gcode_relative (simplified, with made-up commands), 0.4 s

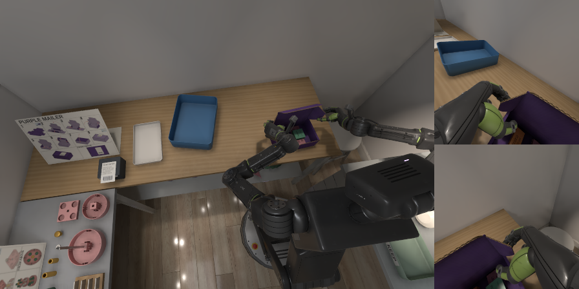R 522 -202 182, 40 61 -68, 72 -67 -17, 42, tips 15 18 124, 24 75 125, 6 76 125, -10 40 66, -21 40 59. L 501 45 185, 51 -53 -68, -58 -79 17, 43, tips 15 -18 125, 23 -76 126, 6 -77 126, -10 -40 66, -21 -39 59. Base. Camera 7 396 1130, 41 -3 -91, -14 -99 -3

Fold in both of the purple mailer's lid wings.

T1 G91 G1 X-6.2 Y22.4 Z1.0 A0.2 B0.1 C-1.8 S42.6
T2 G91 G1 X-1.6 Y-24.2 Z1.4 A-0.5 B0.2 C2.1 S41.6
T2 M100 (middle) -0.6 2.0 -0.5
